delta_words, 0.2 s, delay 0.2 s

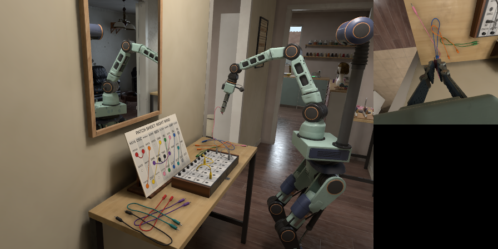R 262 382 1751, -21 97 8, -30 1 -95, 11. Base. Camera 1450, 1 28 96, 100 -3 0

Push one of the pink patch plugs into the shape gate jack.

R left 19 up 103 away 2 tipaway 2 cw 1 tipleft 6 close 11 B500500500
